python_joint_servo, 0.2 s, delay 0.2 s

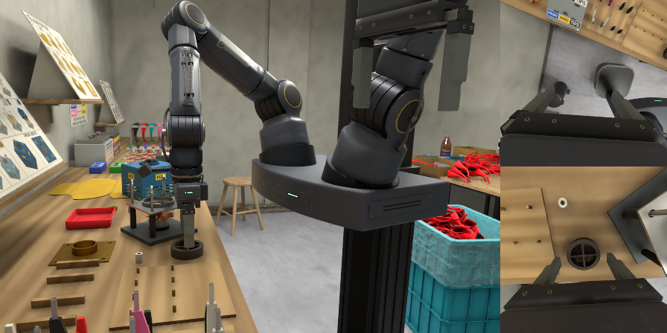R joints -14 60 13 105 -55 37 85, 404 -15 46, 0 0 -100, -23 -97 0, 88. L joints 4 -6 -25 102 -21 74 -24, 299 439 343, 0 0 -100, 0 -100 0, 110. Torso joints 584. Base. Camera 654 744 337, -46 -87 -17, -88 47 2
right.servo_j([-0.239, 1.039, 0.220, 1.840, -0.957, 0.641, 1.480])
right.gripper.move(0.088)
left.servo_j([0.065, -0.108, -0.430, 1.787, -0.365, 1.298, -0.425])
left.gripper.move(0.110)
torso.move(0.584)
base.move(0.000, 0.000, 0.000)

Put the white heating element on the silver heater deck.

right.servo_j([-0.163, 0.820, 0.359, 1.897, -0.838, 0.817, 1.305])
